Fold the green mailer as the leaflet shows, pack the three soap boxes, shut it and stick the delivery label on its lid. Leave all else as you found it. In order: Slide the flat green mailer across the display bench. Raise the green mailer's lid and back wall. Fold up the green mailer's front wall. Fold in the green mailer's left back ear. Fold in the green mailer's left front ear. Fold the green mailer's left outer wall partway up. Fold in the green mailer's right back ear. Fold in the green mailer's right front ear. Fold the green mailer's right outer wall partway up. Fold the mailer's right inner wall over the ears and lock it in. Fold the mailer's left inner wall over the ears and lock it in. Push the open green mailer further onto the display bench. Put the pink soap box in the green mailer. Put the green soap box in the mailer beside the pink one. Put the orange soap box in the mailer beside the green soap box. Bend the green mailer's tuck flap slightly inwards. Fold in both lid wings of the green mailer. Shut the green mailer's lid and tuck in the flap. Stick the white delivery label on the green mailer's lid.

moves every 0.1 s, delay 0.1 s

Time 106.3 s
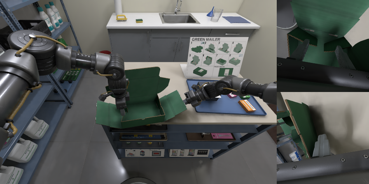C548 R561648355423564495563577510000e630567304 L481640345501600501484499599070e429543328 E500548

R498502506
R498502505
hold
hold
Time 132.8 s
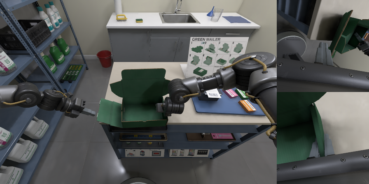C548 R541653351498587549600500505009e595558324 L445642336569572512571430509000e362557288 E500548

L530518505502502494500e517519517
L524509503500501496500
L515504501500500498500
hold
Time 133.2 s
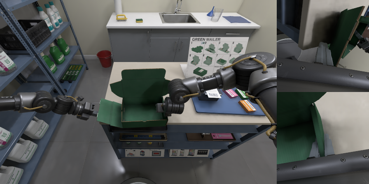C548 R541653351497587549600500505009e595558324 L455650338576565511565424503000e368565294 E500548

hold
hold
L501497502
L503494503500500500510
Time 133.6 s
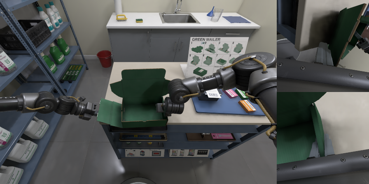C548 R541653352498587549600500505009e595558324 L457650338576564511564423503000e368566294 E500548

L507489503
L511485503500500500532
L515482503501499500500
L518481503501498500531
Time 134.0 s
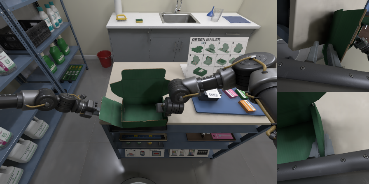C548 R541653352498587549600500505009e595558324 L460645339576564511564423503031e369564295 E500548

L518484502502498500500
L517487503502498500520
L513492501502498500500
L509495502
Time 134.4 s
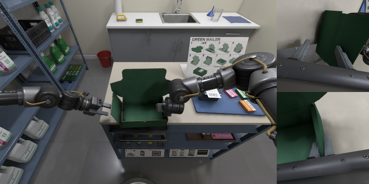C548 R541653352497587549600500505009e595558324 L467639340576564515564423503066e370562297 E500548

L505498501501499500500
hold
hold
hold
L502499501500500500503
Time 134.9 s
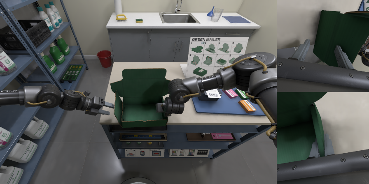C548 R541653351497587549600500505009e595558324 L468638340575564517564423503066e371562298 E500548

L503497502
L508495503501499500500
L511495503502498500500
L516496503503497502500
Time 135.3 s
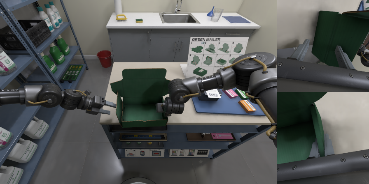C548 R541653352497587549600500505009e595558324 L470637341575564518564423503068e371562298 E500548

L519498503503497503492e513498513
L522501504504496506500
L521504505504495509490
L520505505505495512500
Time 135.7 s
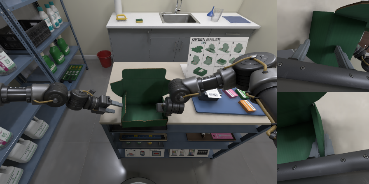C548 R541652352498587549600500505009e595558324 L478637342569568525569428503058e378561304 E500548

L518506505505495514504
L516504505505496515500
L514504505504496514500
L510503504503497511500
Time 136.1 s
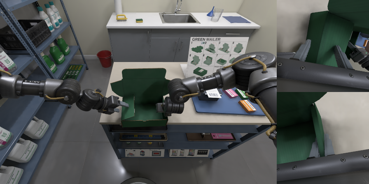C548 R541653352498587548600500504009e595558324 L483638344556576533580440503062e386559311 E500548

L506502503502498507500
L502502501501499504500
L500502501501499502503
L500502501500500501503
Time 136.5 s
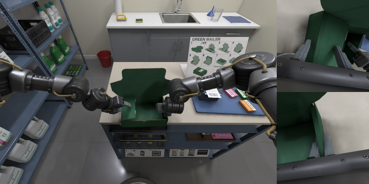C548 R541653352498587548600500504009e595558324 L485638345549579536584446503062e393556316 E500548

hold
L500501500
hold
hold
L500501501500500502500
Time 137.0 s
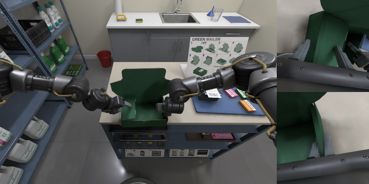C548 R541653352498587549600500504009e595558324 L485639345549579536584447503065e394556316 E500548

L500502501501500505495
L501504501501500509500
L501505501501499513492
L501507501501499516500e543480519
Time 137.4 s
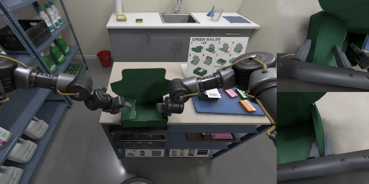C548 R541653352498587549600500504009e595558324 L485639345543583537588453503057e397554318 E500548

L501507502502499518497
L500507502502499520500
L500507502502499520496
L499508502503499519500
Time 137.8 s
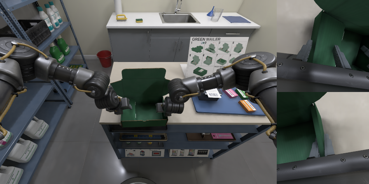C548 R541652352498587548600500504009e595558324 L485642345522589539597475503051e414547325 E500548

L499510501503499518495
L498512502504499515500
L498514504505500511496
L497516505506500506500
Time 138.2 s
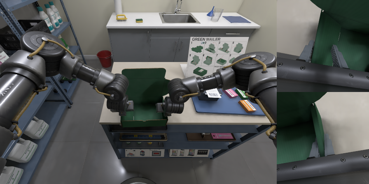C548 R541653352498588548600500504009e594558324 L485645346502590544600496504043e434545328 E500548

L497517506505500503497
L496516506504500501500
L497514506
L497510505
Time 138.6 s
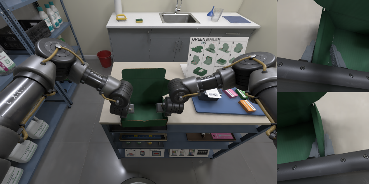C548 R541653352498588548600500504009e594558324 L484650348499587550600500503040e440550328 E500548

L498506503500500500484
L496502502500499498500
L494500502500500496490
L491500502500500495490
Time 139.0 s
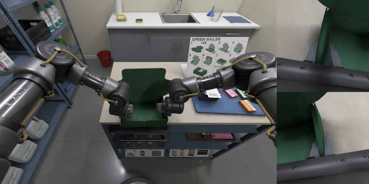C548 R541653352498587548600500504009e594558325 L483652349501587550600496503023e435552328 E500548

L490500501500500495490e479497498
R501502500 L492501500501500496490e484499499
L495501501501500498491
L497501501500500500493
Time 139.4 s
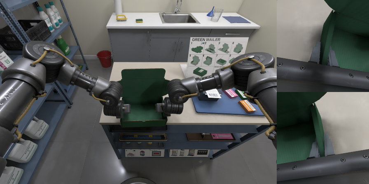C548 R540653352498587549600500504009e594558325 L481652349506586550600491503014e430551327 E500548

L497501501500500501493
L497502501500500502493
L498502501501500504500
L498503501500500506500
